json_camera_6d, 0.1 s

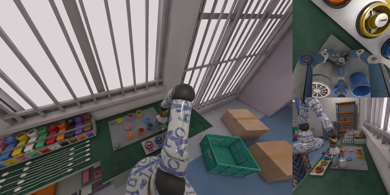R 138 260 899, 0 77 64, -84 35 -42, 50, tips 0 -33 147, 29 17 147, -28 16 146. Base. Camera 1548, 0 -77 -63
{"arm": {"position": [0.138, 0.260, 0.899], "rotation": [0.547, 0.532, -0.647, -0.837, 0.347, -0.422], "gripper": 0.050, "thumb": [0.000, -0.033, 0.147], "index": [0.029, 0.017, 0.147], "middle": [-0.028, 0.016, 0.146]}, "base": [0.000, 0.000, 0.000]}

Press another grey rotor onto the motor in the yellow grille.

{"arm": {"position": [0.138, 0.262, 0.900], "rotation": [0.546, 0.532, -0.647, -0.838, 0.348, -0.422], "gripper": 0.050, "thumb": [0.000, -0.032, 0.146], "index": [0.029, 0.017, 0.147], "middle": [-0.029, 0.016, 0.146]}, "base": [0.000, 0.000, 0.000]}
